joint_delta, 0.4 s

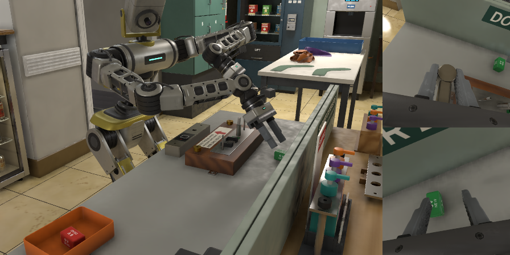R joints 76 13 -74 68 -141 72 56, 665 -55 73, 66 -1 -75, 0 -100 0, 51. L joints 110 34 -104 126 -128 96 109, 475 139 166, 75 24 -61, 30 -95 0, 27. Torso joints 312. Base. Camera 1082 -1039 493, -57 75 -34, 79 61 0

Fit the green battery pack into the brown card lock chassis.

R504438493428492482499500 L500500501500501500500473 B500500500
